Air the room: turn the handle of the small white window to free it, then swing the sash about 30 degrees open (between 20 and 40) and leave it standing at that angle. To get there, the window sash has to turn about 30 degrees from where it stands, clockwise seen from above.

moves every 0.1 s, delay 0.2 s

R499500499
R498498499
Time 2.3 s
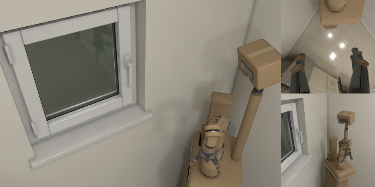C539 R571766443500600500597500476106t500437622i510562623m490562623e593737483

R498492499e500492500
R499485499e500483501
R499478500e500479500
R498474500e498480497
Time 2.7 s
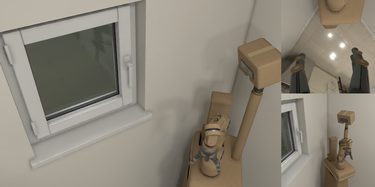C539 R571763443500600500597500476106t500437622i510562623m490562623e593733483

R498476499e498480497
R498479499e499480499
R499480499e500480500
R499481499e500480500
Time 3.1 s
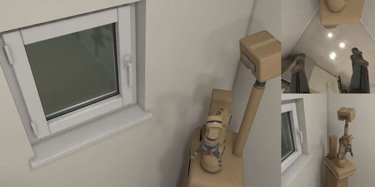C539 R571752443500600500597500476106t500437622i510562623m490562623e593725482

R498481499e500480500
R498480499e500480500
R498480499e500480500
R499483499e501480502
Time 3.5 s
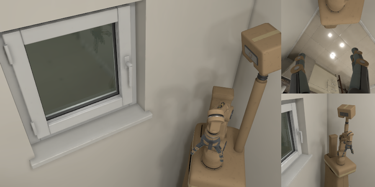C539 R571743443500600500597500476106t500437622i510562623m490562623e593716482

R499489500e502482504
hold
R498500499
hold
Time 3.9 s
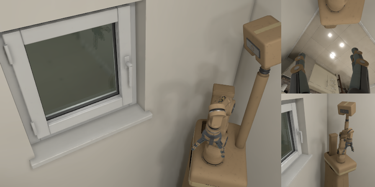C539 R572738444500600500597500476106t500437622i510562623m490562623e594709483

hold
hold
R491501503501505502500t500504500i500496500m500496500
R484502506503511505500t500510500i500490500m500490500
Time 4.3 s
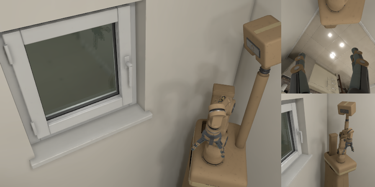C539 R571739443500600500597500476106t500437622i510562623m490562623e593709483

R480502508504514507500t500512500i500489500m500489500
R478501509504515508500t500510499i500490499m500490499
R478501510503515509500t500508499i500490499m500490499
R478501510503515509500t500506500i500489500m500489500
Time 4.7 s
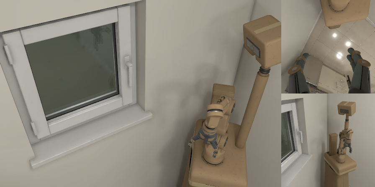C539 R564739447491599506590510459088t500449623i510550623m490550623e593709483

R478500511503515509500t500505500i500488500m500488500
R478500512503515510500t500505500i500488500m500488500
R478499512503515510500t500507500i500489500m500489500
R479498513503515510500t500508500i500495500m500495500
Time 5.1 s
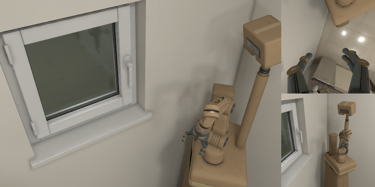C539 R554739452480597513576524440067t500456622i510537623m490537623e593709483

R479498513503515510500t500509500i500496500m500496500
R479498514503515510500t500509500
R480497514502515511500t500499500i500497500m500497500
R480496515502514511500t500508499i500491499m500491499
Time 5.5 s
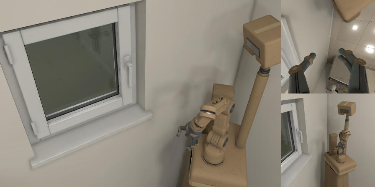C539 R546738459470593523556537426051t500465622i510531623m490531623e593709483

R481495515502514511500t500501500i500499500m500499500
R481495515502514512500t500509499i500496499m500496499
R482494515502514512500t500501500i500504500m500504500
R482493516502513512500
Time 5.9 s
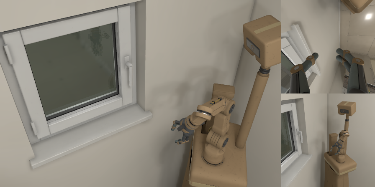C539 R537736466461586533532546417043t500470622i510526623m490526623e592709483

R482493516502513513500
R483493517502513513500
R484491517502513513500t500499500
R484491517502512513500
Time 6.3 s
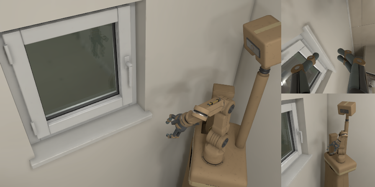C539 R530733474453577543506552415045t500470622i510529623m490529623e592709483

R484491516502511514500
R485490516501511514500
R485489517501511515500
R486488517502511515500
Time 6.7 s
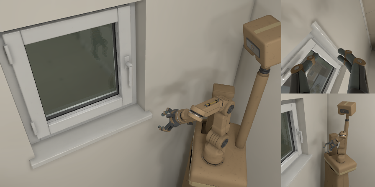C539 R524729482447566554480552417046t500470622i510530623m490530623e592709483

R486488516502510515500
R486487516501509515500
R487487516501509516500
R488486516501508516500
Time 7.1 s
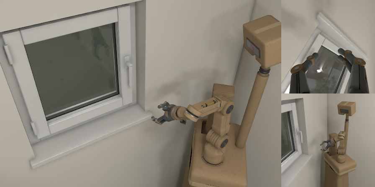C539 R518723490443552563456546422046t500470622i510530623m490530623e591709483

R488486515502507516500
R489485515502507517500
R489485515501506517500
R489485514501505518500
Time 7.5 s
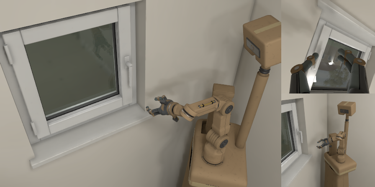C539 R513716497439536571438534429046t500470622i510530623m490530623e591709484

R489485514501505518500
R489484513501504517500
R490484512502503517500
R491486510502502516500
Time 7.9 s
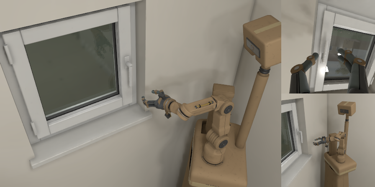C539 R508709504437520576426516435046t500470622i510530623m490530623e590709484

R492488508501500514500
R494490506501500511500
R496495503501500506500
hold
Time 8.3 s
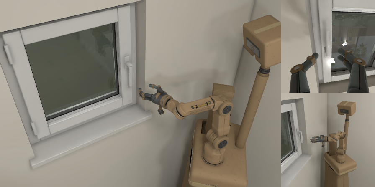C539 R505703508436505577423501436046t500470622i510530623m490530623e590709484

hold
hold
hold
hold
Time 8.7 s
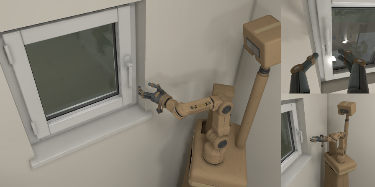C539 R505703509436504577423501436046t500470622i510530623m490530623e590709484

R498500498
hold
R498500498
hold
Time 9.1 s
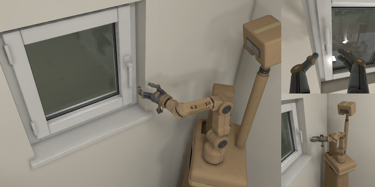C539 R505703508436504577423501436046t500470622i510530623m490530623e590709484

hold
R491502509t500502500i500498500m500498500
R482504520t500505500i500495500m500495500
R477507527499500501500
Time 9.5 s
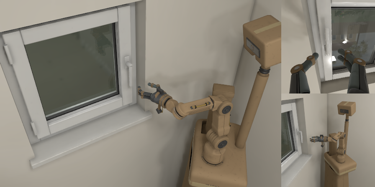C539 R504703510436503577423501436045t500470622i510529623m490529623e589709484

R475508530t500506499i500496500m500496500
R476507529t500501500i500499500m500499500
R478504525t500505499i500496499m500496499
R482502520t500499500i500500501m500500501
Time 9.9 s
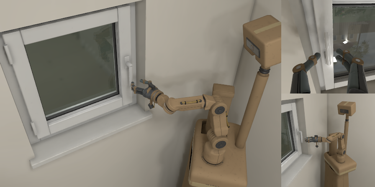C539 R494706523436504577423499436035t500475622i510525623m490525623e582711485

R485501517501500500500t500499501i500500501m500500501
R486501514
R488501512
R492500507
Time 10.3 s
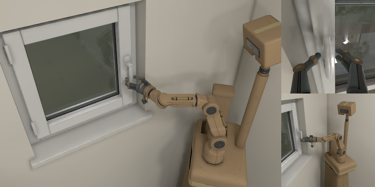C539 R487707531436503577423500436036t500475622i510525623m490525623e576712487

R497500501
hold
hold
hold
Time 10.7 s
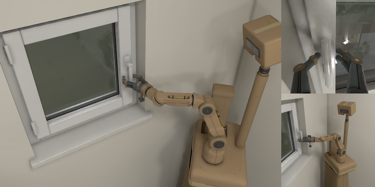C539 R485707533436503577423500436036t500475623i510525624m490525624e574713487

hold
R499500499499501500500t500506500i500494500m500494500
hold
R498500498499500501500t500506500i500494500m500494500
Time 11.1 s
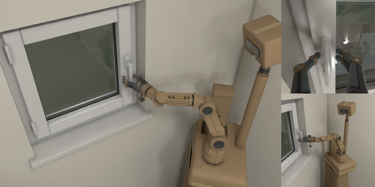C539 R485707533436504577423499436033t500476623i510523624m490523624e574713487

Rt500506500i500494500m500494500
R499500498499500501500t500506500i500494500m500494500
R499500497499500501500t500506500i500494500m500494500
R498500497499500502500t500506500i500494500m500494500
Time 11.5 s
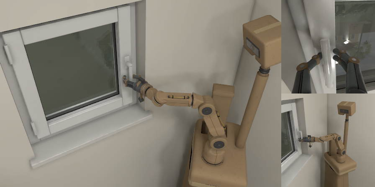C539 R485707533436504577423497437018t500484623i510516624m490516624e573713487

R497500498499500502500t500505500i500494500m500494500
R497500497497500503500t500507498i500494498m500494498
R496499496496500504500t500512494i500490496m500490496
R494499495494500506500t500502500i500499500m500499500
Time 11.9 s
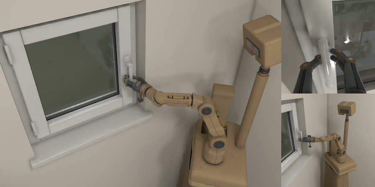C539 R484707533436504577423493437006t500489623i510509623m490509623e573714487

R491499493492500509500
R487499490490499511500
R486498489488498512500
R485497488487498512500t500508497
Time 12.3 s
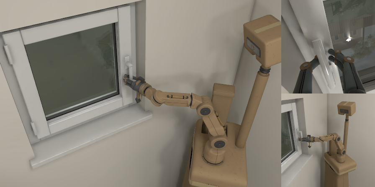C539 R482706532436505576425475439009t500484624i510507623m490507623e570715487

R483497487487498512500t500513496
R481496487487498513500t500517495
R483495487487497513500t500519495
R485494488487497513500t500520494
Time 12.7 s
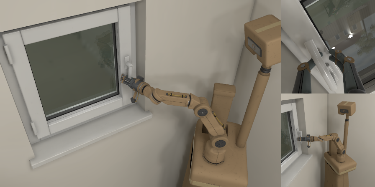C539 R478704530432508573434450444014t500480625i510508623m490508623e566717486

R487492489487497513500t500521493
R487491488488496513500t500520493
R488490488488495513500t500520493
R490489489488495513500t500519493
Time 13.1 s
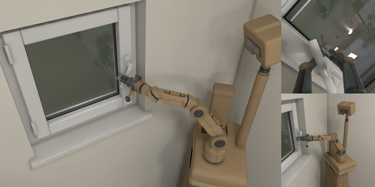C539 R474702528427508568448429452008t500486623i510508623m490508623e563719487

R492488489488496514500t500519492
R493487489488495514500
R494486490488495514500
R495485490489495514500t500516493
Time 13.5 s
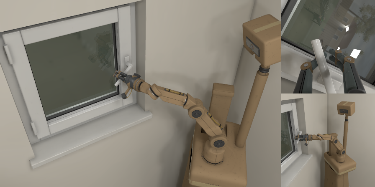C539 R470698526421505561467413464003t500491622i510508623m490508623e562719487

R497485490489495514500
R498485491489495515500
R499484491490495515500t500514494
R501483491490495515500t500513494
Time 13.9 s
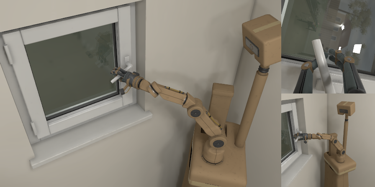C539 R468693525416497554488403477000t500493621i510508623m490508623e562719489

R502483492490495515500t500512495
R504484493491496515500t500510496
R506485494492497514500t500507497
R506486496492497513500t500506498
